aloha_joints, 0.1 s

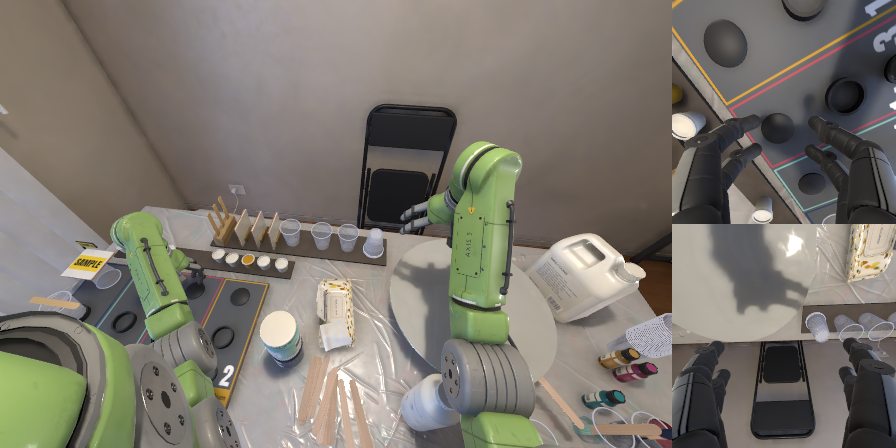R joints -3 -12 88 57 120 147 33, 553 -170 303, 34 2 -94, 0 100 2, 126, tips 18 -74 147, 18 74 147, -18 74 147, -18 -74 147. L joints 43 -5 60 50 50 -134 -23, 408 505 93, -1 0 -100, -87 50 1, 52, tips 19 34 147, 18 -34 146, -18 -34 146, -18 33 146. Torso joints 685. Base. Camera 110 12 789, 65 9 -75, 14 -99 0
[0.751, -0.079, 1.049, 0.873, 0.864, -2.345, -0.402, 0.41, 0.019, 0.034, 0.147, 0.018, -0.034, 0.146, -0.018, -0.034, 0.146, -0.018, 0.033, 0.146, -0.058, -0.211, 1.536, 0.989, 2.096, 2.573, 0.584, 1.00, 0.018, -0.074, 0.147, 0.018, 0.074, 0.147, -0.018, 0.074, 0.147, -0.018, -0.074, 0.147, 0.685, 0.000, 0.000, 0.000]

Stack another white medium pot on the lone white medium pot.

[0.666, 0.116, 0.935, 0.747, 0.808, -2.252, -0.378, 0.41, 0.019, 0.033, 0.147, 0.018, -0.034, 0.146, -0.018, -0.034, 0.146, -0.018, 0.033, 0.146, -0.057, -0.211, 1.536, 0.988, 2.096, 2.574, 0.584, 1.00, 0.018, -0.074, 0.147, 0.018, 0.074, 0.147, -0.018, 0.074, 0.147, -0.018, -0.074, 0.147, 0.685, 0.000, 0.000, 0.000]
